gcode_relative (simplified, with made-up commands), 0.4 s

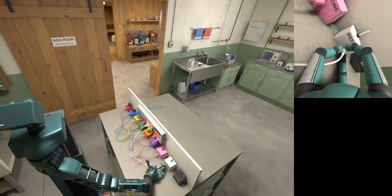R 229 644 887, -8 96 -26, 85 20 48, 6, tips 0 -9 150, 13 8 151, -9 5 151. Base. Camera 654 217 1943, -71 42 -56, 49 87 3

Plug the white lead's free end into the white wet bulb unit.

G91 G1 X-0.3 Y0.4 Z-0.3 A0.0 B0.0 C0.0 S33.6
M100 (thumb) 0.0 4.3 -4.8
M100 (index) -6.1 -4.1 -8.1
M100 (middle) 5.6 -3.6 -9.1
